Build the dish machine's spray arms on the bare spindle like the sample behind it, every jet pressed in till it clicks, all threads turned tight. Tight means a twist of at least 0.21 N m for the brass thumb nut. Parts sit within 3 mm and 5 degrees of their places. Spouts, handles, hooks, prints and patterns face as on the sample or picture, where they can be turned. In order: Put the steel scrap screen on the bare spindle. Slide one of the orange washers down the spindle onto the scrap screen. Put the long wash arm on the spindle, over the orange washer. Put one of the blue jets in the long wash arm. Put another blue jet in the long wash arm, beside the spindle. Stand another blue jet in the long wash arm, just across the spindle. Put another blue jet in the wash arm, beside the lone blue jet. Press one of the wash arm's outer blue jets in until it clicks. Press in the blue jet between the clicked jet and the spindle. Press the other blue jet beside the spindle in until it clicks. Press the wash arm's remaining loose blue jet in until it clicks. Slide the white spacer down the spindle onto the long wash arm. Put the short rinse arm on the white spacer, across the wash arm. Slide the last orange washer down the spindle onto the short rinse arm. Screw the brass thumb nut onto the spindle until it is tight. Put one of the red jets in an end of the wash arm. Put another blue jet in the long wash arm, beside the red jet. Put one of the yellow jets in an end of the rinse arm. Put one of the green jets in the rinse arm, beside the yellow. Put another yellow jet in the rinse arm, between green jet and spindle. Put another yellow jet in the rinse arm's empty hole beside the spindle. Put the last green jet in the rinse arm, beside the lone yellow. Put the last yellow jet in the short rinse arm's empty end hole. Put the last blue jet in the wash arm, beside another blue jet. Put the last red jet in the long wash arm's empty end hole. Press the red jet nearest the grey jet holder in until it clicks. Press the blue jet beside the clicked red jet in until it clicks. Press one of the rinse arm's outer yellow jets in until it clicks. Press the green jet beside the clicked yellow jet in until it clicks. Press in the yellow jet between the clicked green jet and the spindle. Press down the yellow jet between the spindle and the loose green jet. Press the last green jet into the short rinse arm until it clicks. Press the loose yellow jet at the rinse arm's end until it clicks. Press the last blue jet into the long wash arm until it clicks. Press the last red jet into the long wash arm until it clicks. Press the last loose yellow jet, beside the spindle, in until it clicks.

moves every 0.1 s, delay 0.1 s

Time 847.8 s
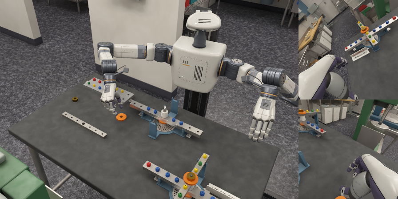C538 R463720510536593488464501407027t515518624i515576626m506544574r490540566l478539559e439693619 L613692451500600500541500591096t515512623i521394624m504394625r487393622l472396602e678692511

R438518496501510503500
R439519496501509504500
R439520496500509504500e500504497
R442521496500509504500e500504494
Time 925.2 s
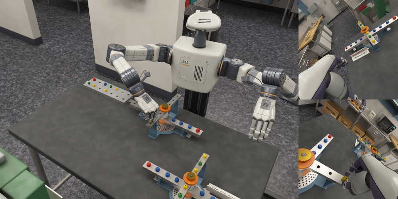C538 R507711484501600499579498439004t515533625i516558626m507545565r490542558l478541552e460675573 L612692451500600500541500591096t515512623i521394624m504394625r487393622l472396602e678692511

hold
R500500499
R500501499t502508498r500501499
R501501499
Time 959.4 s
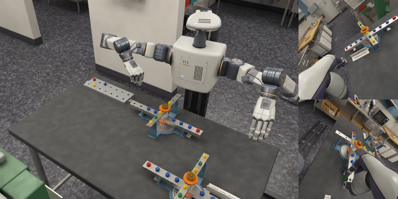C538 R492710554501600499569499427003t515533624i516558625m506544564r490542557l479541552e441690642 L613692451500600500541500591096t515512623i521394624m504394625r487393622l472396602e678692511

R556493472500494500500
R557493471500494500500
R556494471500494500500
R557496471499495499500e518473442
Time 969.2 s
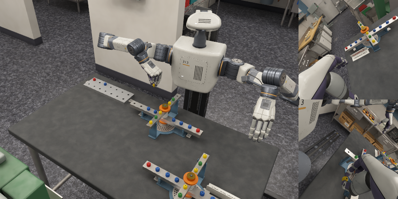C538 R515707551500600499586499449004t516532624i517557626m507545564r490542557l478541552e440681624 L613692451500600500541500591096t515512623i521394624m504394625r487393622l472396602e678692511

R555497478500498499500e519473446
R555500477e523474446
R548505480499498500500e523480453
R536512486e518489465
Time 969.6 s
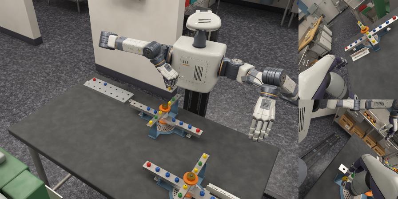C538 R535706542501600500587499451004t516532624i517557626m507545564r490542557l478541552e447670603 L613692451500600500541500591096t515512623i521394624m504394625r487393622l472396602e678692511

R521514492e510497480
Re504501491
R502503499
hold
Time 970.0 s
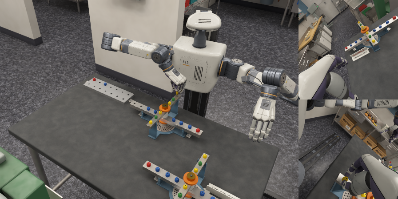C538 R543710539500600499588499452004t516532624i517557626m507545564r490542557l478541552e451667593 L613692451500600500541500591096t515512623i521394624m504394625r487393622l472396602e678692511

hold
R500501497
R500501495
R501502496
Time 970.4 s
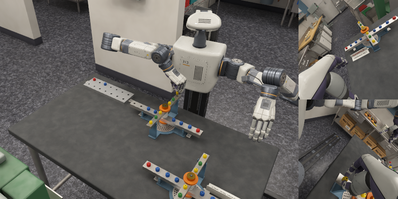C538 R543711538501600499588499452004t516532624i517557626m507545564r490542557l478541552e451667592 L613692451500600500541500591096t515512623i521394624m504394625r487393622l472396602e678692511

R501503498
R500507500
R500509500
R499508500
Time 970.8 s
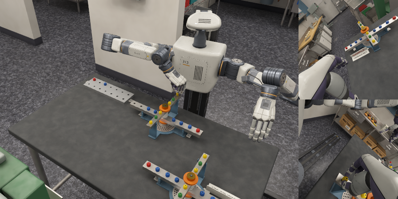C538 R543712538501600499588499452004t516532624i517557626m507545564r490542557l478541552e452668591 L613692451500600500541500591096t515512623i521394624m504394625r487393622l472396602e678692511

R500504500
hold
hold
R500500500t500504499i500497499
R500499500t500501500i500501500
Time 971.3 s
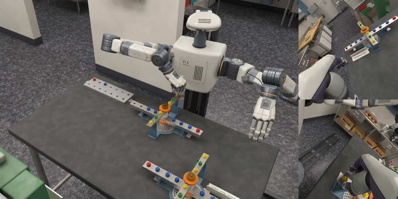C538 R543714538501600499588499452004t517532624i517557626m507545564r490542557l478541552e451668591 L613692451500600500541500591096t515512623i521394624m504394625r487393622l472396602e678692511

R500498500t500498500i500502500
R499495500t500496500i500504500
R497486501t500490500i499512500m500500502r500500502l500500502e500494506
R492479504500501500500t499491500i499511500m500499505l500499504e497493512
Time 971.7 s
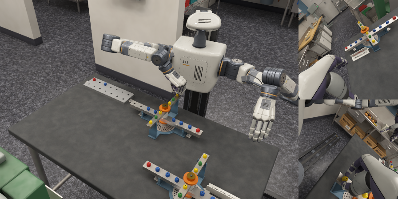C538 R543713538501600499588499452007t516530624i516560626m507545565r490542557l478541552e451668591 L613692451500600500541500591096t515512623i521394624m504394625r487393622l472396602e678692511

R476480513500503500500t499496500i499507500m500500504r500498506l500499503e487500529
R458488522500505500500m499500506r500499504l501498503e477512547
R445497528500506500500m499500505r500500504l501499504e473523560
R442503529500507500500m500499504r500500502e476528564
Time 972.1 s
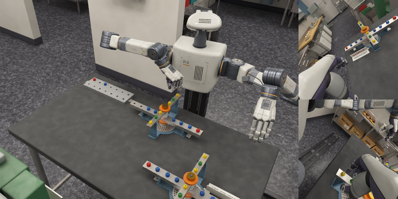C538 R536707542501600499586499449019t516523624i515570626m507544569r490540562l478540555e448668601 L613692451500600500541500591096t515512623i521394624m504394625r487393622l472396602e678692511

R442507529501507500500m500500502r500500502l500500502e481531566
R444509529501507500500m500500501r500500502l500500501
R444510529501506500500m500500501r500500502l500500501
R444511529500506500500
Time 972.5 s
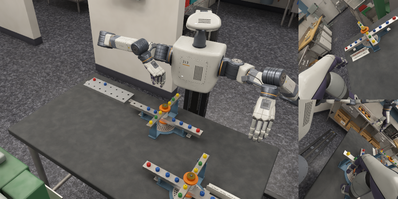C538 R514708554501600499581498441018t516523624i515570626m506544573r490541565l479539559e441680626 L613692451500600500541500591096t515512623i521394624m504394625r487393622l472396602e678692511

R444512528500507501500
R444513528500507501500
R444513528501507501500
R444514528501506500500
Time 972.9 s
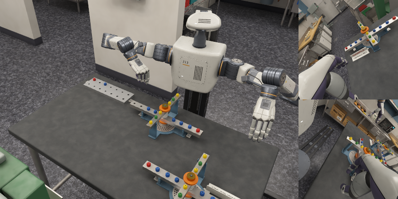C538 R493713565501600498576498435018t516523624i515570626m506543574r490541566l479539559e442693649 L612692451500600500541500591096t515512623i521394624m504394625r487393622l472396602e678692511

R444514528501507500500
R444515528500506501500e519523538
R444516528500507501500e519522533
R444517528500506501500e517520526
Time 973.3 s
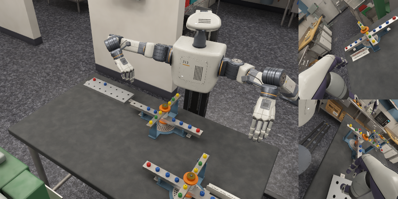C538 R473718576501600498570498428018t516523624i515570626m506543574r490541566l479539559e450703666 L613692451500600500541500591096t515512623i521394624m504394625r487393622l472396602e678692511

R445518528501507501500
R446518528501506501500
R446519527500506501500
R449522525500506500500
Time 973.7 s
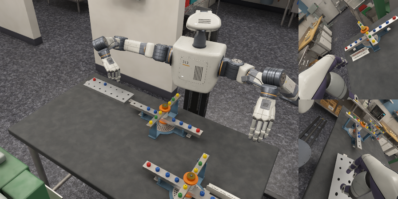C538 R452725588501600498563498423018t516523624i515570626m506543574r490541566l479539559e456709676 L613692451500600500541500591096t515512623i521394624m504394625r487393622l472396602e678692511

R462525519500505500500e508505509
R477525511e506506506
R491517504
hold
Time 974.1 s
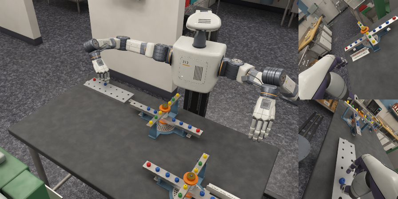C538 R437734596501600498558498419018t516523624i515570626m506543574r490541566l479539559e460711680 L612692451500600500541500591096t515512623i521394624m504394625r487393622l472396602e678692511

hold
R501500500
hold
R501503500t500505500i500494500
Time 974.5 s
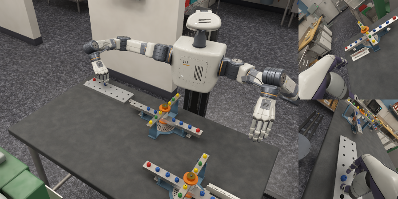C538 R437735596501600498559498419018t516523624i515570626m506543574r490541566l479539559e460711680 L613692451500600500541500591096t515512623i521394624m504394625r487393622l472396602e678692511

R502507500501501500500
R503508500t499505500i500493500
R502505500t499504500i500493500
Rt499504500i500493500
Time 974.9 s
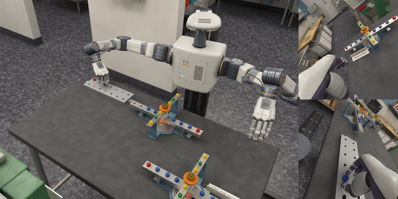C538 R437737596500600499558499418010t515528624i515564626m506543574r490541566l479539559e461711680 L613692451500600500541500591096t515512623i521394624m504394625r487393622l472396602e678692511

R500502500t500504500i501492499
Rt500505500i501491499
Rt501504499i501493498
Rt501509497i502489496m500500498r500500498l500500498
